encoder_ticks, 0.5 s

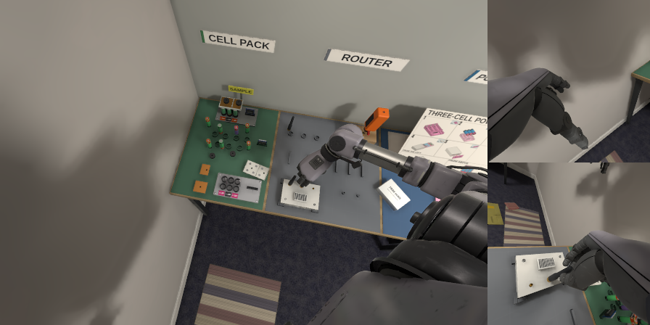R joints -28 48 105 82 -66 -88, 237 -385 130, 1 -1 -100, 8 100 -1, 14, tips 15 32 124, 22 61 125, 5 62 125, -11 40 66, -27 38 60. L joints -63 8 141 -16 -35 49, 195 293 269, 22 -20 -96, -89 -45 -11, 96, tips 15 12 123, 26 -105 124, 5 -106 125, -16 -106 122, -40 -102 103. Torso joints 675. Base. Camera 202 -37 960, 27 -24 -93, -66 -75 0
1726,2591,3246,2978,1301,1049,14,15,32,124,22,61,125,5,62,125,-11,40,66,-27,38,60,1330,2136,3654,1871,1654,2606,96,15,12,123,26,-105,124,5,-106,125,-16,-106,122,-40,-102,103,675,0,0,2048

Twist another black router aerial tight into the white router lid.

1898,2444,3178,2800,872,696,3,15,39,124,22,56,125,5,55,125,-11,40,67,-27,38,60,1329,2137,3654,1872,1654,2607,96,15,12,123,26,-105,124,5,-106,125,-16,-106,122,-40,-102,103,675,0,0,2048
